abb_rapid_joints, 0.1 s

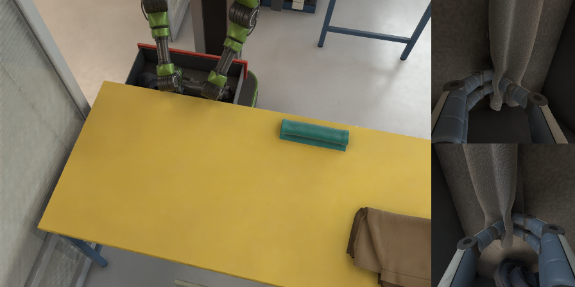R joints -21 9 43 18 -107 17, 265 -97 683, -30 0 -95, 95 1 -30, 5, tips 0 -2 145, 12 20 145, -12 20 146. L joints -21 8 44 18 -107 17, 264 101 683, -30 0 -95, -95 -1 30, 1, tips 0 -1 143, 12 -19 146, -12 -18 145. Torso joints 738. Base. Camera 1394 412 2328, -45 -14 -88, -24 97 -3
T_ROB_R: MoveAbsJ [-21.3,8.8,43.3,18.5,-106.9,17.1], vmax, fine, tool0;
T_ROB_R: g_MoveTo 5.1;
T_ROB_R: Set_thumb [0.0,-2.3,144.8];
T_ROB_R: Set_index [11.5,19.8,145.4];
T_ROB_R: Set_middle [-11.5,20.1,146.0];
T_ROB_L: MoveAbsJ [-20.6,8.2,44.3,18.5,-107.3,17.3], vmax, fine, tool0;
T_ROB_L: g_MoveTo 0.8;
T_ROB_L: Set_thumb [0.0,-0.8,143.4];
T_ROB_L: Set_index [11.5,-18.9,145.8];
T_ROB_L: Set_middle [-11.5,-18.4,145.4];
Set_torso [737.5];
Set_base [0.0,0.0,0.0];

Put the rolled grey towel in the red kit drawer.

T_ROB_R: MoveAbsJ [-21.7,5.9,49.2,17.7,-105.7,18.1], vmax, fine, tool0;
T_ROB_R: g_MoveTo 19.2;
T_ROB_R: Set_thumb [0.0,-20.0,145.2];
T_ROB_R: Set_index [11.5,22.8,146.5];
T_ROB_R: Set_middle [-11.5,23.0,146.5];
T_ROB_L: MoveAbsJ [-21.0,5.4,49.7,17.8,-105.7,18.0], vmax, fine, tool0;
T_ROB_L: g_MoveTo 18.7;
T_ROB_L: Set_thumb [0.0,19.9,144.9];
T_ROB_L: Set_index [11.5,-22.8,146.3];
T_ROB_L: Set_middle [-11.5,-22.9,145.9];
Set_base [-0.1,-0.2,0.0];
